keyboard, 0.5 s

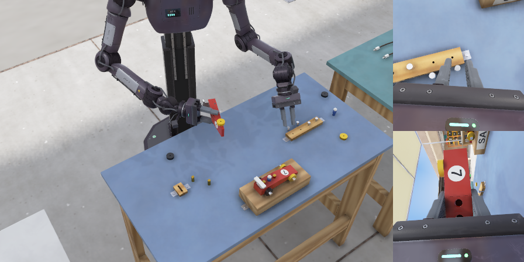R 43 1266 1258, 94 0 -35, 0 100 0, 44. L 354 1336 1286, 14 79 -60, -97 -1 -23, 26. Base. Camera 1396, -2 73 68, 100 3 0

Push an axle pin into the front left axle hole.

R> x10 L> d2 f11 s1
